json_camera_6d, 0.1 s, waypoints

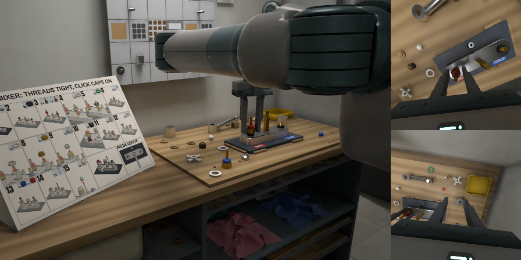R 303 -214 1340, 0 96 29, 82 -17 55, 49. L 188 -3 1118, 0 96 29, 96 -8 26, 41. Base. Camera 398, 0 -96 -29
{"right": {"position": [0.303, -0.214, 1.340], "rotation": [-0.572, -0.236, 0.785, 0.820, -0.170, 0.547], "gripper": 0.049}, "left": {"position": [0.188, -0.003, 1.118], "rotation": [-0.276, -0.278, 0.920, 0.961, -0.084, 0.263], "gripper": 0.041}, "base": [0.000, 0.000, 0.000]}

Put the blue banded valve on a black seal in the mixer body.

{"right": {"position": [0.303, -0.213, 1.340], "rotation": [-0.572, -0.236, 0.786, 0.820, -0.169, 0.547], "gripper": 0.049}, "left": {"position": [0.188, -0.016, 1.108], "rotation": [-0.273, -0.279, 0.921, 0.962, -0.085, 0.260], "gripper": 0.041}, "base": [0.000, 0.000, 0.000]}
